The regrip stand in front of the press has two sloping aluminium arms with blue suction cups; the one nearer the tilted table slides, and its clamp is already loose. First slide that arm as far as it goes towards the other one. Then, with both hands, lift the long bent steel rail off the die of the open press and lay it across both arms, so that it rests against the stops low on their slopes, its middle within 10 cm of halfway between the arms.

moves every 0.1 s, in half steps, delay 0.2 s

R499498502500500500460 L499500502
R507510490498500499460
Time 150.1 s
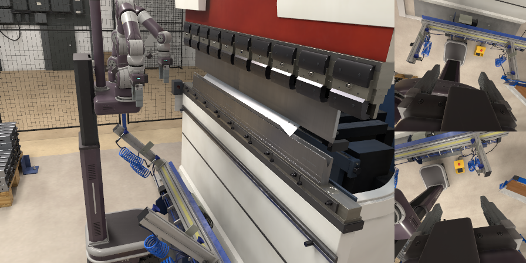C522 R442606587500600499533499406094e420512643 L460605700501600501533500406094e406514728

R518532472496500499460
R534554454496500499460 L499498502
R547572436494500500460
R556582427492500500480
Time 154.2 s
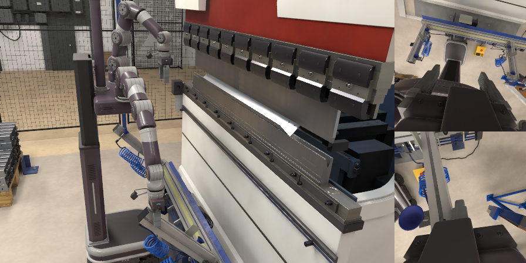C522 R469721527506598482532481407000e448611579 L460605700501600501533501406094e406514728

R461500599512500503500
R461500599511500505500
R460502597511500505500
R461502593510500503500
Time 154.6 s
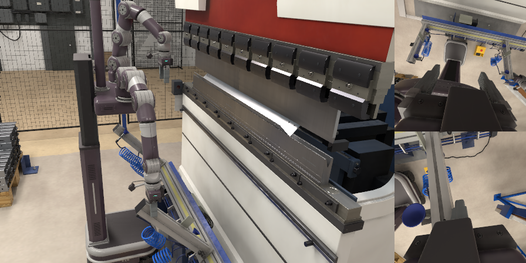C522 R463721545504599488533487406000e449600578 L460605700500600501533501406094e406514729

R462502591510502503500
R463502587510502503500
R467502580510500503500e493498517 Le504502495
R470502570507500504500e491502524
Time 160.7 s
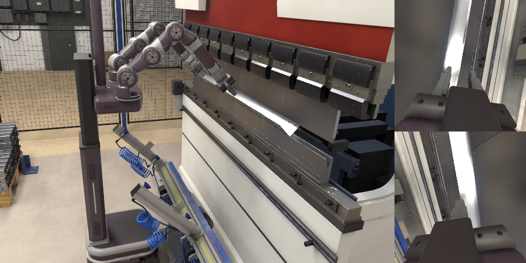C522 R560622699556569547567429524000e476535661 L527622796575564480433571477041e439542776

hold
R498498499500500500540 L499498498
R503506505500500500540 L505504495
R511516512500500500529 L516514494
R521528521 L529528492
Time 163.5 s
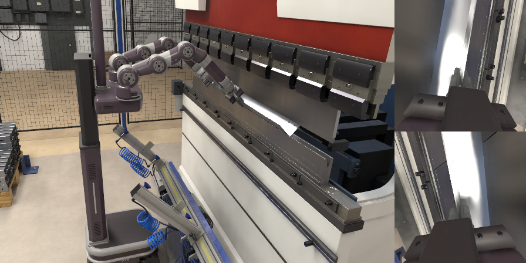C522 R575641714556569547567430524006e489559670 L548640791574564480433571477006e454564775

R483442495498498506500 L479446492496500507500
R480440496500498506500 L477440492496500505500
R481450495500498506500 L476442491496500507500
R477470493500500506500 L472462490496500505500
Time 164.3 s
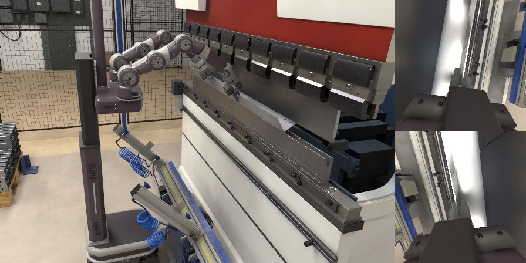C522 R566634710540582541580447529006e485550669 L538632788560576476421554472006e449554772

R398522456 L401522460
R404536458502500499500 L406534459
R410550458 L413546461
R416556459 L421554463
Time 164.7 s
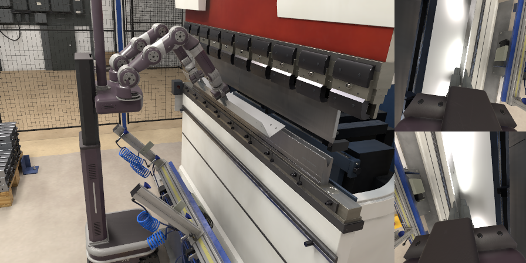C522 R547640703541582541579446528006e478540666 L519639780561576475421554472006e443544771

R418558460 L421556463
R417558462e516524488 L419556464
R416560459501498498500e526538489 L417558464499500496500
R418564460e515522492 L419560462501500496500e522550519
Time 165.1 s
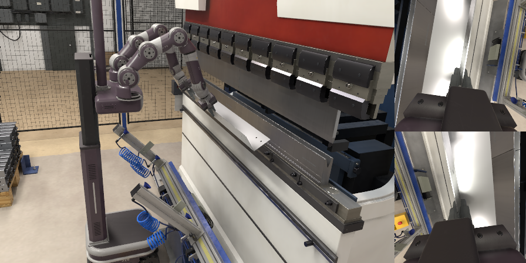C522 R531653694541581542579446528006e478541663 L503653771560576475421554473006e442544771

R420566461501498498500e532560482 L421562463e522560517
R422566461e540568482 L425562464501500496500
R422566459502498499500 L425566464499500496500
R424566462 L423564464
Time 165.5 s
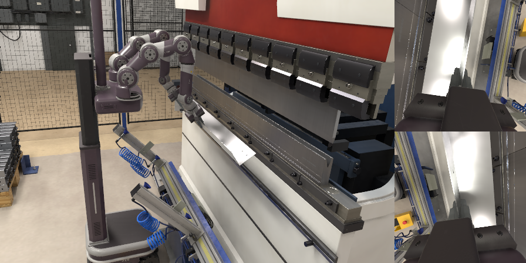C522 R514669686542580542578444528006e483551661 L486668763561575476421555473006e445553774

R422564461502498499500 L422564466499500496500
R420564461503498497500 L422564466500500494500
R422566461 L422566466
R424568462503498497500 L422566466501500496500
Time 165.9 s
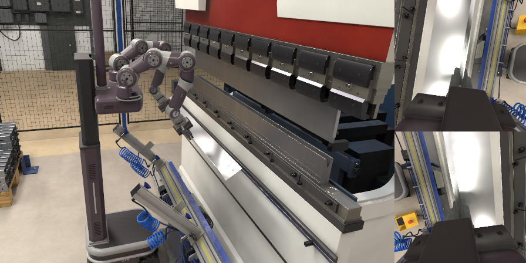C522 R498685677543580542578444527006e491569655 L471684755562575476422556473006e448571777

R425566462 L426566467502500494500
R425566462502498494500 L424566466
R427568463502498494500 L424566468502500492500
R427568463502500492500 L426566469502500492500
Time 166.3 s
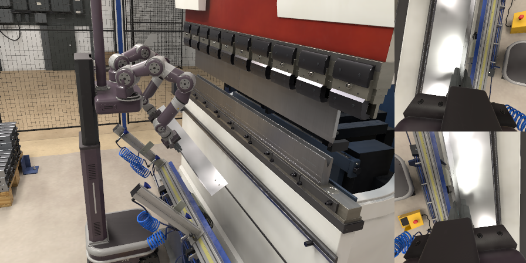C522 R483701669544579543577442527006e491592641 L455701747563574476423558473006e446595780

R429568463502500492500 L428568469503500490500
R433570466503500488500 L430570474503500488500
R439566472504500487500 L435566480504498487500
R450556478504500485500 L447556483504498487500
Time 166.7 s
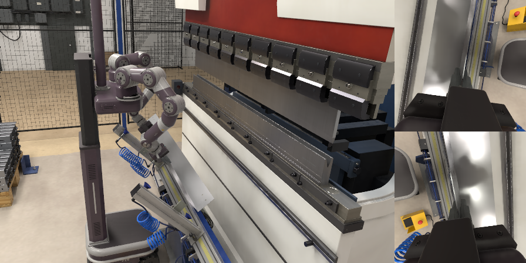C522 R468718662547577544575439526006e478616618 L441718740566571477425561474006e434619782

R463542483502500486500 L460542489504498487500
R471536485501500488500 L469532491503498488500
R477528487501502488500 L479524494503498488500
R484518489501502490500 L487514496
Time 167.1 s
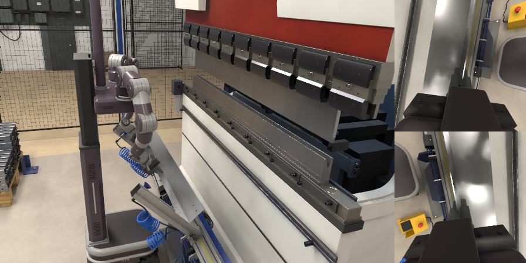C522 R458732659552572547570433525006e448631598 L430731736572566478430567475006e401637790

R492506491 L494502500504498495500
hold
L505492504
hold
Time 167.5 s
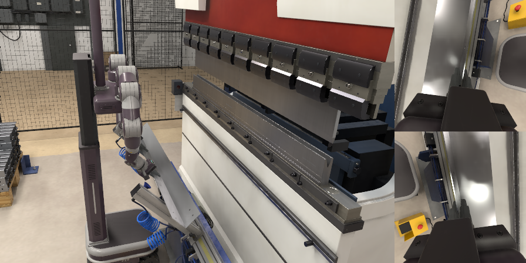C522 R455736658554569548568431524006e433637594 L427735735573565478432569477006e375643787

R499494498 L503494505
R497500495 L499498504
R497508495 L498506501
R496514493 L498512501
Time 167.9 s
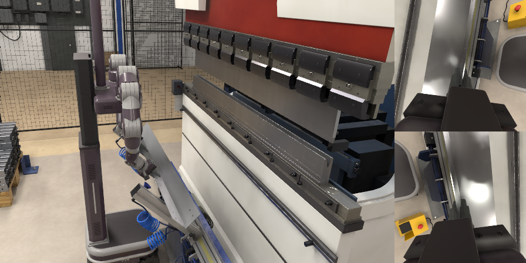C522 R455736658554570547568431524006e433637594 L427736735573565478432569476006e374643787

R495514495499502498500 L498514501
R495514495 L499512502
R497512495 L501510504502498499500
R499508496 L503506505
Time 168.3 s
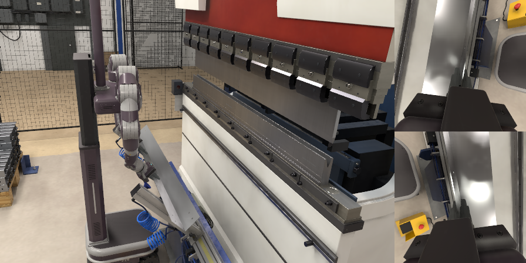C522 R454741657554570547568431524006e430640595 L426740734573565478432569476006e369646783

R501504498499500498500 L503502505
L501498502
L499496502500498500500
hold
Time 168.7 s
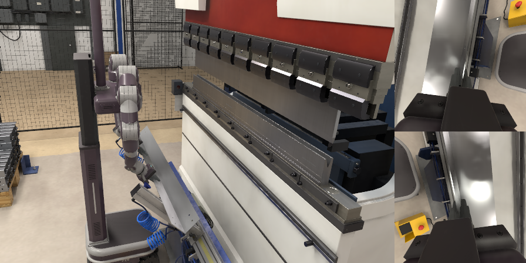C522 R455743657555569547568430524006e429642597 L427743734573564479432570477006e370648782

hold
R497498497 L498498501
R499500498 L499500502
R501502498 L499502502
R501502498 L499504502
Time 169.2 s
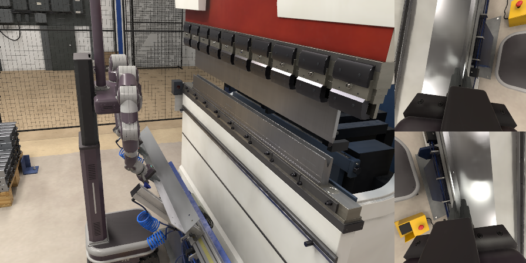C522 R455743657555569547568430524006e429642597 L427743735574565479432570477006e371648782

hold
hold
R500494500500500500500 L498492501500500500500
hold
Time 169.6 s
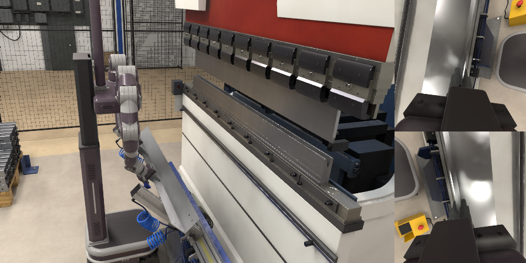C522 R455743657555569547567430524006e430643597 L427743735574564479432570477006e372648782

hold
R500496500
R498494499500500500500 L496492501500500500500
hold
hold
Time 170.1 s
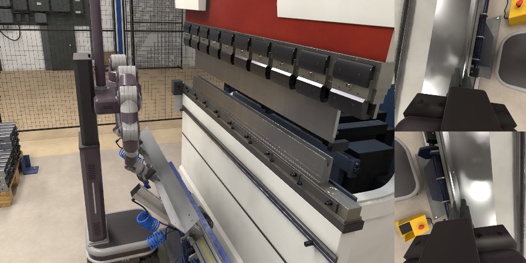C522 R455743657555569546568430524006e430642597 L427743735573565480432570477006e372648782

hold
R498496499501500498540 L498492501501500498540
R500502500500500500540 L500504500501500498540
R502506501500498500539 L502512501498500499524
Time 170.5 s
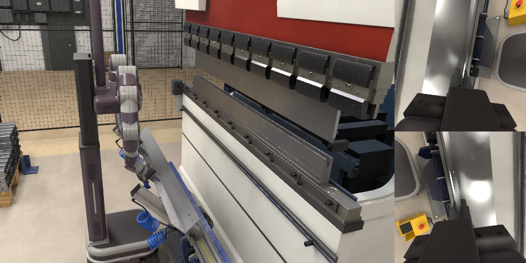C522 R455743657555570546568431524006e430642597 L427743735573565480432569476006e371647782

R502506501 L504512499
hold
L500500500
R500500500
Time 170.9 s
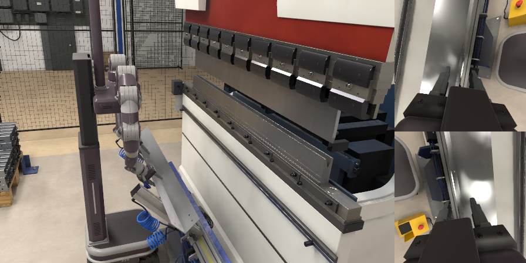C522 R455744657555569547568430524047e431643598 L427744735573565479432569476047e374649782

hold
R498498499 L500498500
R490490497498500506500 L490490497499500504500
R479478494497500512500 L477478492497500512500
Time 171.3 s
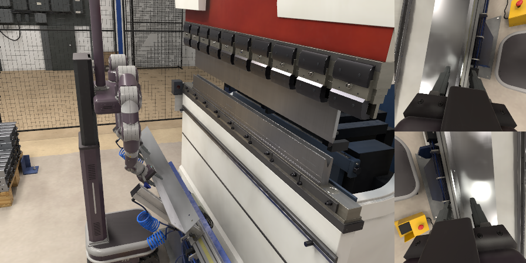C522 R455744657555569547568430524047e431643598 L427745735573565479432569476047e373649782

R462464487493500517500 L462464487495500519500
R449452483491500524500 L449452481491500524500
R454438487492500527500 L455436481489500526500
R471424494494498527500 L471424484487502525500
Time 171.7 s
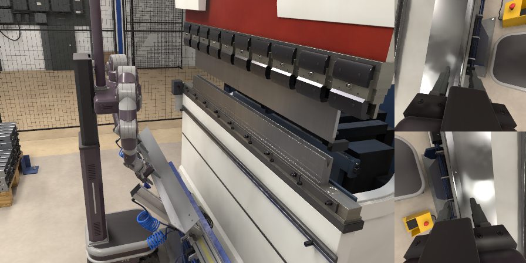C522 R451740655550575544573437526047e427637594 L422740734568570478427563475047e363644781

R495432503494498521500 L493434494492502523500
R518452509496500513500 L513452504496502513500
R526464511498500508500 L525464507498500506500
R526464511499498504500 L529466508499500504500
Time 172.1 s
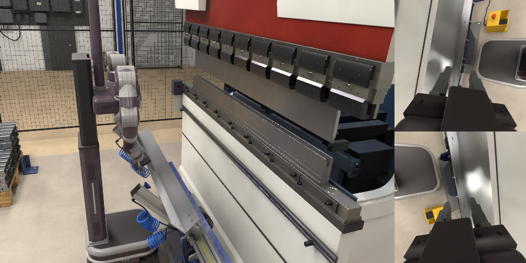C522 R443726653535585539583452529047e435621590 L415726731555579473417547470047e371628789

R528462510499500504500 L531460509499500504500
R532458513499500504500 L535456510499500504500
R530460513499500504500 L533460509
R524468511 L525468507498500499500
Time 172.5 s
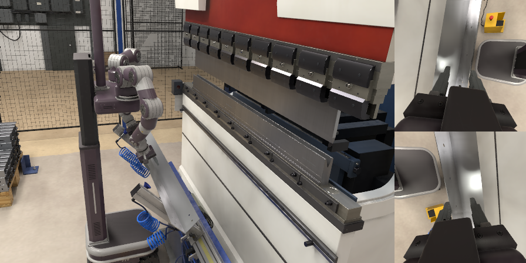C522 R449718655530588538585457530047e458613599 L421718733550582472415542470047e411619791

R514480508500500500500 L513480504498500499500
hold
L500498500
hold
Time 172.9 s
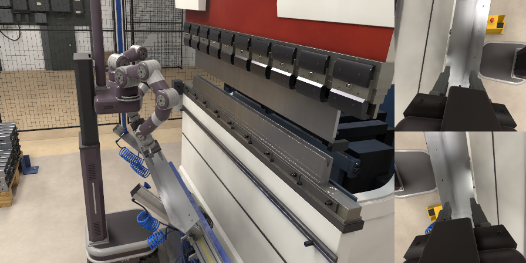C522 R455712657528589537586460531047e472605610 L427712735549582471414540470047e427611785

hold
hold
hold
L499500502
R500500500
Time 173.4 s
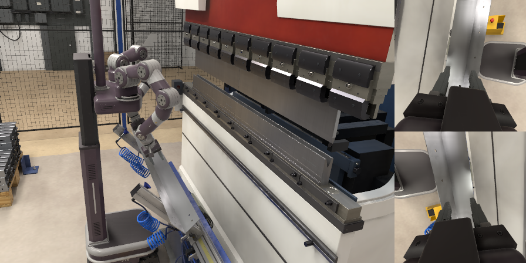C522 R455711657529588537586459531047e472605610 L427711735549582471414541470047e427611785

hold
hold
hold
hold
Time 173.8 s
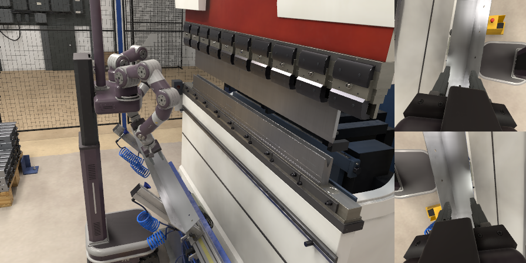C522 R455712657529588537586459531047e472605611 L427712735549582471414541470047e427611785

hold
hold
hold
hold
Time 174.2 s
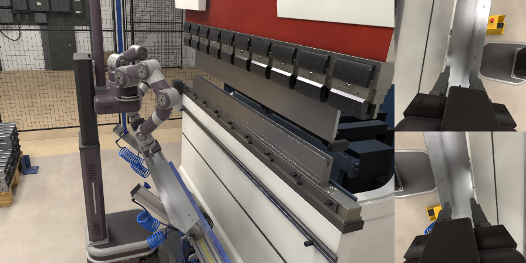C522 R455712657529588537586459531047e472605611 L427712735549582471414541470047e427611785

hold
hold
hold
hold
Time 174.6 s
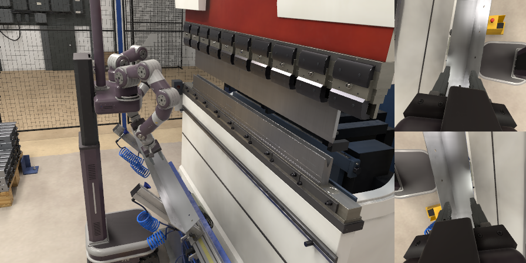C522 R455712657529588537586459531047e472605611 L427712735549582471414541470047e427611785

done
